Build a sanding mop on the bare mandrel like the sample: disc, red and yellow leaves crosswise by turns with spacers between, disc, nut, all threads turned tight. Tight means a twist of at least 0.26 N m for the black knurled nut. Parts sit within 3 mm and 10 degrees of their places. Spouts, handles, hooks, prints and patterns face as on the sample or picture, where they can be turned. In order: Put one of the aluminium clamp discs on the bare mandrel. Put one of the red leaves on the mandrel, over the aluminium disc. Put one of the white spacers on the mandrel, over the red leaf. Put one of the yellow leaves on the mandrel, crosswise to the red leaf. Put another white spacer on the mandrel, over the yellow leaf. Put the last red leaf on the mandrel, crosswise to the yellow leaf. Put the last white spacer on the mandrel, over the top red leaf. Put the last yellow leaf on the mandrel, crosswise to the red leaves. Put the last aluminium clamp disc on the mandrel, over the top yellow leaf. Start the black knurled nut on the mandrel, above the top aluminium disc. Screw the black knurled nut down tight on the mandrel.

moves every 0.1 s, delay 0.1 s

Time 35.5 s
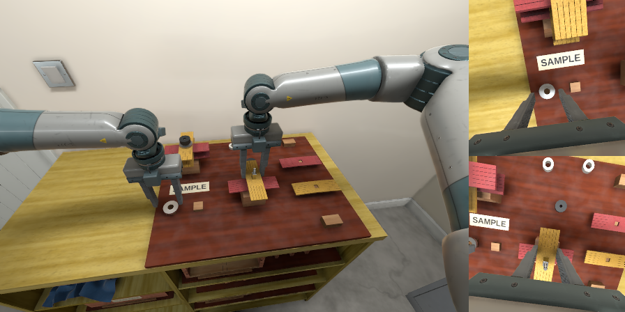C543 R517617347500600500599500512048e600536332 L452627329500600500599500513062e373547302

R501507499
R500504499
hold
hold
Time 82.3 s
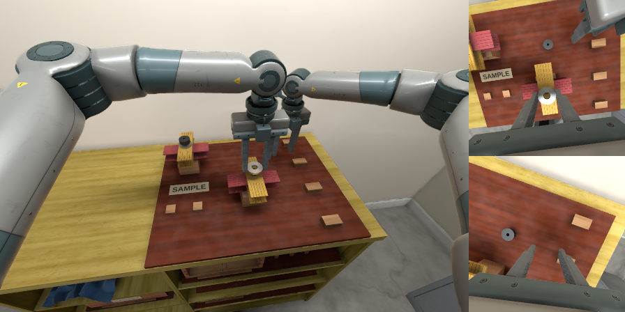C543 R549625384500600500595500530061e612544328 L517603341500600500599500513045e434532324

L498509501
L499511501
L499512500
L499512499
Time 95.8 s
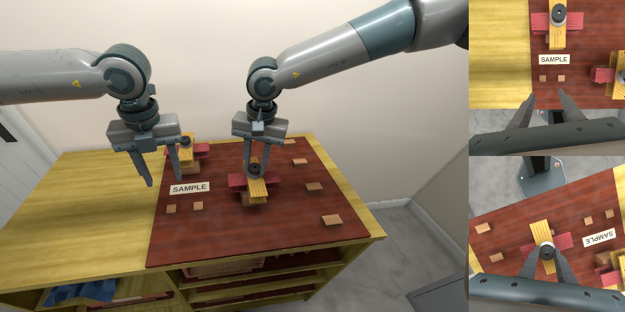C543 R518606342500600500406500534036e594504323 L458596325500600500597500526059e377530302

R500500499500574500500
R500500499500570500500
R501500499500550500500
R501500499500528500500
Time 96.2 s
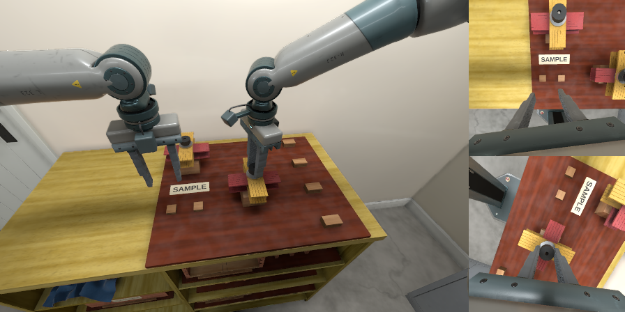C543 R518606342500600500472500596036e589497320 L458597325500600500597500526059e377530302

hold
hold
hold
hold
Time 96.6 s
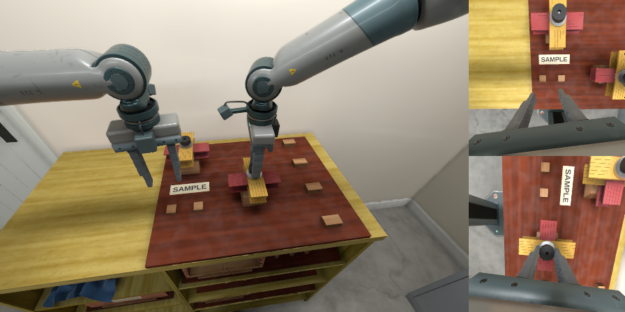C543 R518606342500600500496500600036e587494319 L458597325500600500597500526059e377530302

R500500499500479500510
R500500499500458500500
R500500499500440500500e512522511
R501499499500432500500
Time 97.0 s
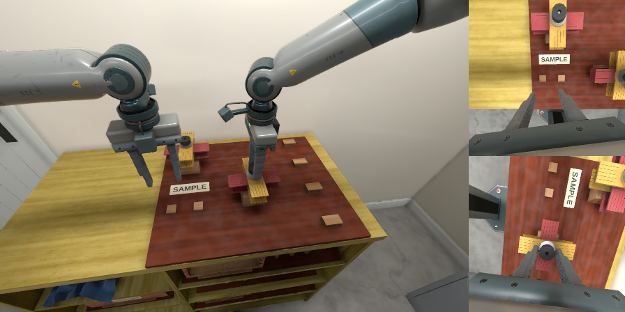C543 R518606342500600500479500598046e589496320 L458597325500600500597500526059e377530302

R501499499500428500500
R500499499501427500500
R500499499501427500500e510523509
R500499499501427500500
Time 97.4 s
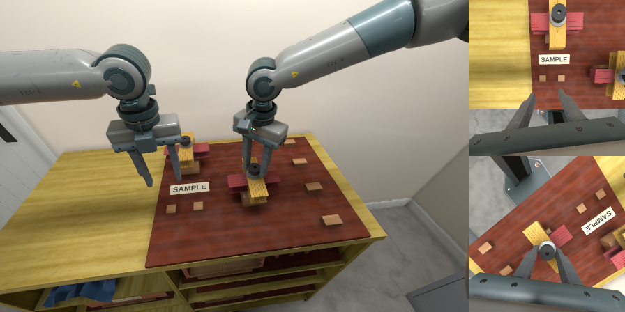C543 R518606342500600500416500554046e593504323 L458596325500600500597500526059e377530302

R501499499500426500500
R501499499500426500500e507520508
R500499499500426500500
R500499499500427500500
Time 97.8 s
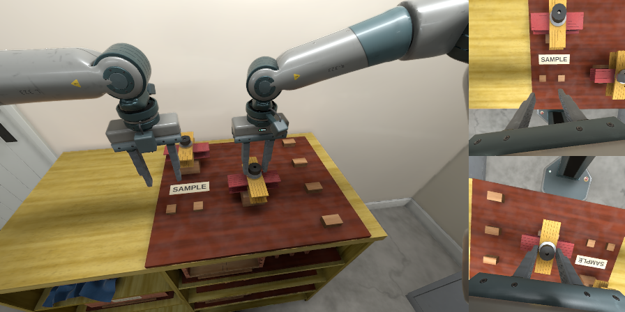C543 R518606342500600500401500484046e597510325 L458596325500600500597500526059e377530301

R500500499500427500500e504520507
R500500499500426500500
R500500499500426500500e504517505
R500499499500426500500
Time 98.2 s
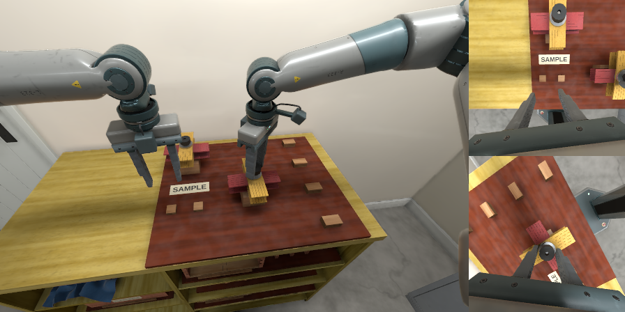C543 R518606342500600500455500411046e599516327 L458597325500600500597500526059e377530301

R500499499500426500500
R501499499500426500500e503516505
R500499499500427500500
R501499499500427500500
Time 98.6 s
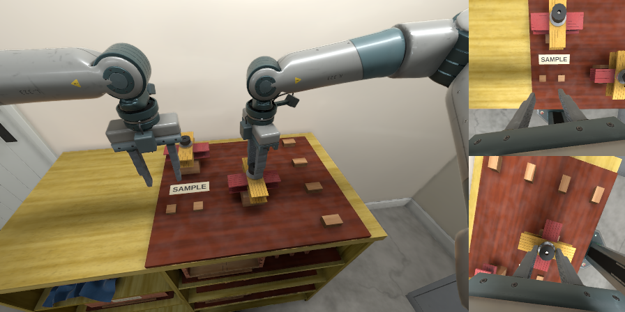C543 R518606342500600500537500407046e600522328 L458596325500600500597500526059e377530301

R500500499500426500500e501514504
R500500499500426500500
R500499499500426500500
R500499499500427500500e501514504
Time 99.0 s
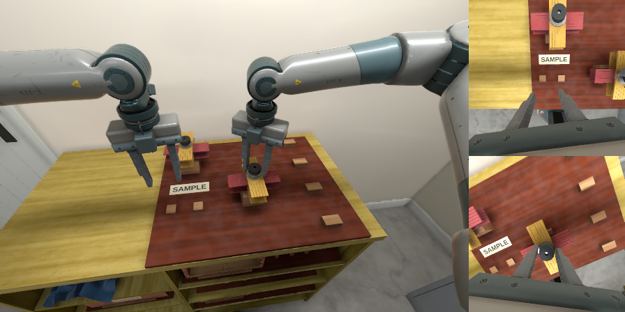C543 R518606342500600500594500465046e601526329 L458596325500600500597500526059e377530301

R501499499501427500500
R500499499501426500500e500511503
R500499499500426500500
R500499499500430500500
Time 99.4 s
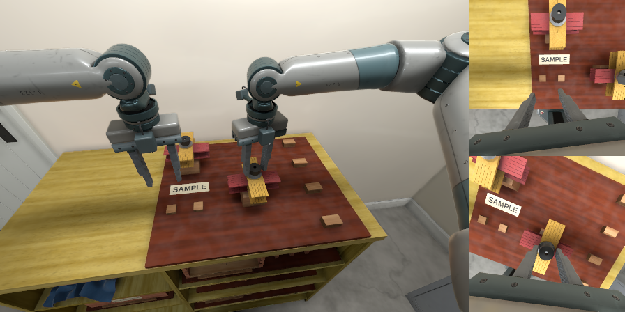C543 R518606342500600500589500546046e602530330 L458597325500600500597500526059e377530301

R500500499500450500500e499508502
R500499499501472500500
hold
R500499498
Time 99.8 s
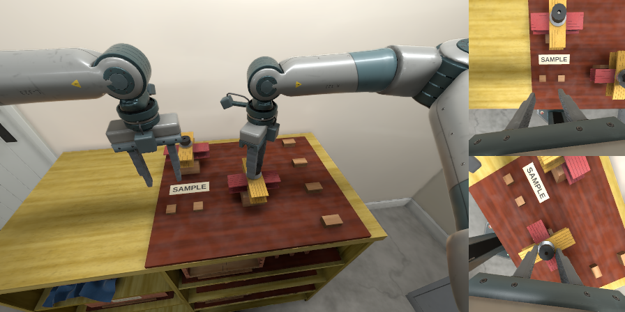C543 R518606342500600500545500589046e602533331 L458596325500600500597500526059e377530301

hold
hold
R501499499500520500487
R500499499500541500500
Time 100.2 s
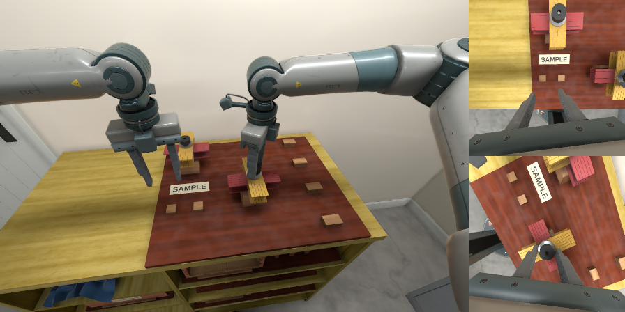C543 R518606342500600500542500591046e602532331 L458596325500600500597500526059e377530301

R500499499500559500500e498491499
R500499499500568500500
R500499499500572500496
R500499499500573500500e497488498
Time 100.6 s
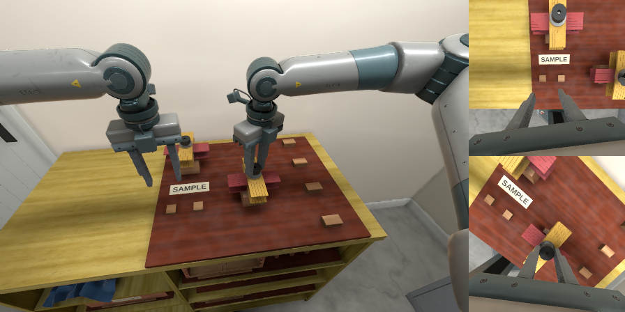C543 R518606342500600500583500555036e602530330 L458596325500600500597500526059e377530301

R501499499500573500500
R501499499500574501500
R501499499500574501500e498489497
R501499499500574500500
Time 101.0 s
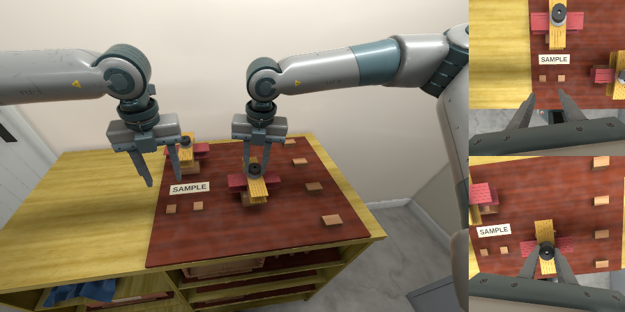C543 R518606342500600500597500476036e601526330 L458596325500600500597500526059e377530302

R500499499500574500500
R500499499500574500500e495486497
R501499499500574500500
R501499499500574500500
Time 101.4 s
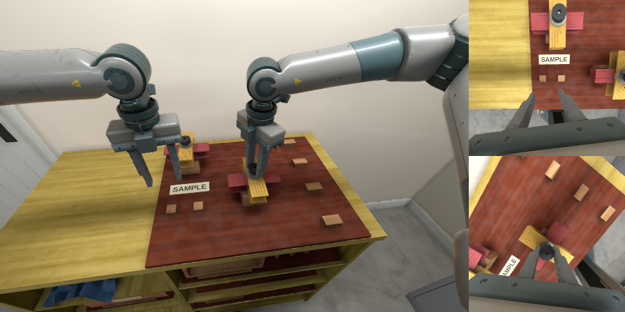C543 R518606342500600500546500411036e600522329 L458596325500600500597500526059e377530301

R501499499500574500500e495485496
R501499499500574500500
R501499499500574499500
R501499499500573499500e492483496
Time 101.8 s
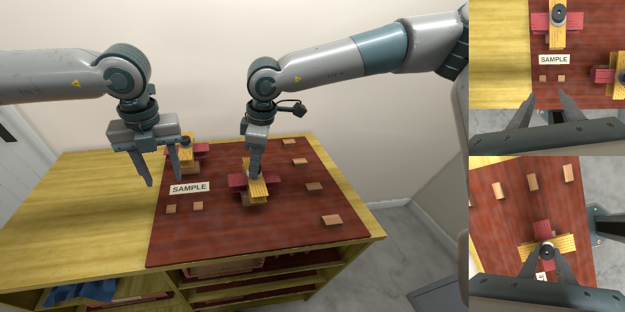C543 R518606342500600500475499403036e599517327 L458596325500600500597500526059e377530301

R501499499500573499500
R501499499500574499500
R501498499501574499500e490481495
R501498499500574499500
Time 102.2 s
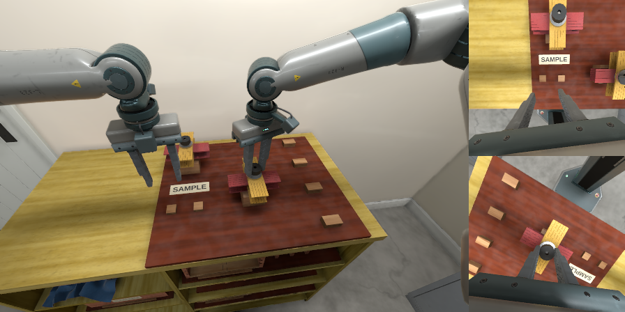C543 R518606342499600500407499463036e597512325 L458596325500600500597500526059e377530301

R501498499500574499500e488479493
R501498499500574499500
R501498498500574499500
R501498498500574499500e484477492
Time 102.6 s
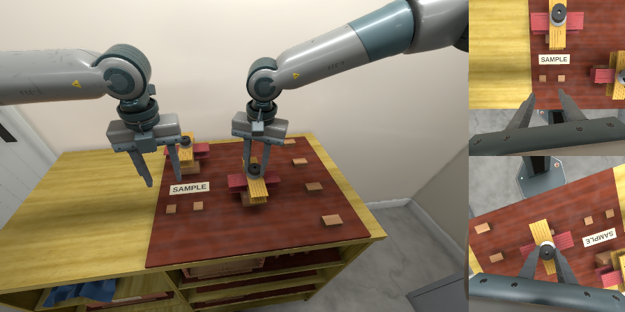C543 R518606342499600500406500535036e594505323 L458597325500600500597500526059e377530301

R500498498500573499500
R500498499500570499500
R500498499500550500500
R501498499500528500500
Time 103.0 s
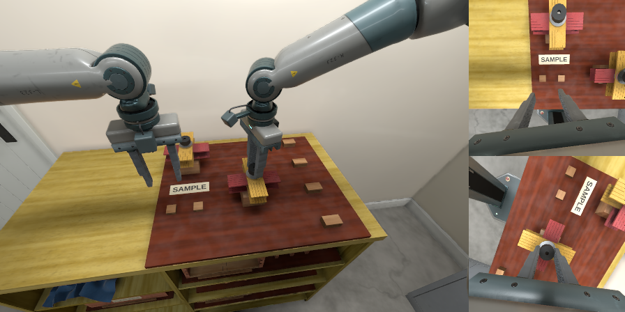C543 R518607342500600500463500593036e589497320 L458596325500600500597500526059e377530301

R501498499500511500500
hold
hold
hold
